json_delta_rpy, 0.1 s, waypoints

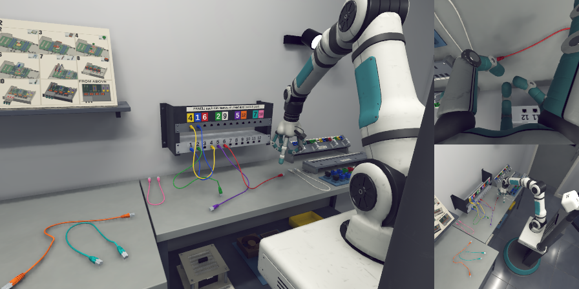R 589 -215 1014, 18 -8 -98, 90 41 13, 22, tips 0 -19 132, 113 -36 129, 11 15 132, -11 16 133, -112 -36 130. Base. Camera -142 447 1308, 87 -40 -27, -41 -91 2

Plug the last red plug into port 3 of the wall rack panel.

{"arm": {"position": {"x": 16.2, "y": -27.1, "z": -26.0}, "rotation": {"roll": 3.5, "pitch": -0.3, "yaw": -19.2}, "thumb": {"thumb_x": 0.0, "thumb_y": 0.1, "thumb_z": 0.0}, "index": {"index_x": 0.4, "index_y": -0.2, "index_z": -0.2}, "middle": {"middle_x": 0.1, "middle_y": 0.1, "middle_z": 0.0}, "ring": {"ring_x": 0.0, "ring_y": 0.2, "ring_z": 0.0}, "little": {"little_x": 0.4, "little_y": 0.2, "little_z": 0.2}}, "base": {"forward": 0.0, "left": -0.2, "turn_left": 0.0}}
